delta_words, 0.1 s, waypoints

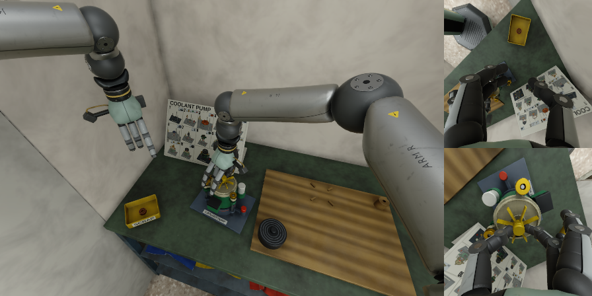R 8 591 435, -5 100 -4, -74 -7 -67, 15, tips 0 -16 144, 23 78 145, 0 16 146, -23 78 145. L -259 409 445, 0 100 0, -51 0 86, 35, tips 0 27 145, 23 -26 146, 0 -26 146, -23 -103 129. Base. Head -1 45. Camera 1634, 0 71 70, 100 0 0

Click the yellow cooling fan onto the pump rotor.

R down 6 near 1 cw 1 close 14t500532481i500500500m500452465r500500500 L left 1t500500500i500500500m500500500r500500500 B500500500
